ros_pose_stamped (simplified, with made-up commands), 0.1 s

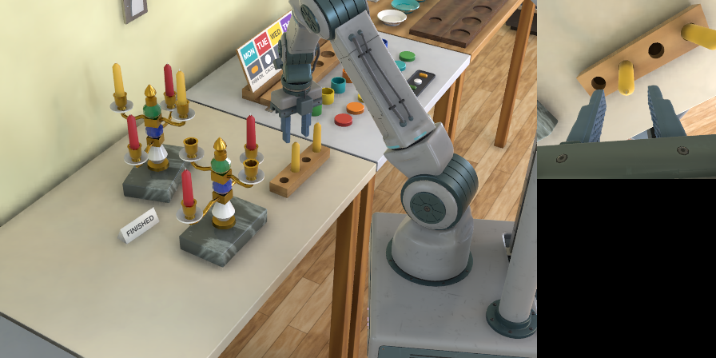R 351 -379 132, 0 0 -100, -80 -61 0, 41. Base. Camera 233 1152 1153, 9 -79 -60, -99 -11 -1
pose: {position: {x: 0.3506, y: -0.3795, z: 0.1320}, orientation: {x: 0.896, y: -0.444, z: 0.000, w: 0.002}}
gripper: {position: 0.0411}
base: {forward: 0.0000, left: 0.0000, turn_left: 0.000}

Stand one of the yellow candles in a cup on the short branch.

pose: {position: {x: 0.3507, y: -0.3805, z: 0.1069}, orientation: {x: 0.896, y: -0.444, z: 0.000, w: 0.002}}
